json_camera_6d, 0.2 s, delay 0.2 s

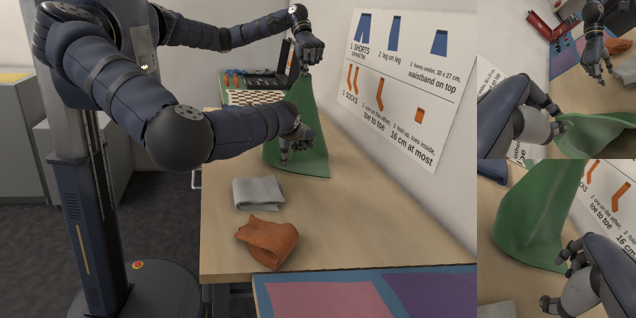R 147 -12 887, 3 75 67, 54 -57 62, 32, tips 15 14 124, 15 79 125, 6 43 74, -10 40 66, -22 39 60. L 213 -275 1007, 2 98 21, -23 -20 95, 0, tips 14 -38 125, 16 -54 126, 6 -45 63, -10 -43 56, -22 -42 51. Base. Camera 624, 4 -89 -45
{"right": {"position": [0.147, -0.012, 0.887], "rotation": [-0.842, -0.340, 0.419, 0.539, -0.573, 0.617], "gripper": 0.032, "thumb": [0.015, 0.014, 0.124], "index": [0.015, 0.079, 0.125], "middle": [0.006, 0.043, 0.074], "ring": [-0.010, 0.040, 0.066], "little": [-0.022, 0.039, 0.060]}, "left": {"position": [0.213, -0.275, 1.007], "rotation": [-0.974, 0.070, -0.217, -0.227, -0.199, 0.953], "gripper": 0.000, "thumb": [0.014, -0.038, 0.125], "index": [0.016, -0.054, 0.126], "middle": [0.006, -0.045, 0.063], "ring": [-0.010, -0.043, 0.056], "little": [-0.022, -0.042, 0.051]}, "base": [0.000, 0.000, 0.000]}

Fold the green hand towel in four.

{"right": {"position": [0.133, -0.018, 0.900], "rotation": [-0.829, -0.339, 0.444, 0.558, -0.552, 0.620], "gripper": 0.032, "thumb": [0.015, 0.014, 0.124], "index": [0.015, 0.079, 0.125], "middle": [0.006, 0.043, 0.074], "ring": [-0.010, 0.040, 0.065], "little": [-0.021, 0.039, 0.059]}, "left": {"position": [0.230, -0.271, 1.024], "rotation": [-0.981, 0.084, -0.176, -0.189, -0.194, 0.963], "gripper": 0.000, "thumb": [0.019, -0.070, 0.109], "index": [0.023, -0.020, 0.108], "middle": [0.006, -0.044, 0.063], "ring": [-0.011, -0.042, 0.056], "little": [-0.021, -0.041, 0.051]}, "base": [0.000, 0.000, 0.000]}
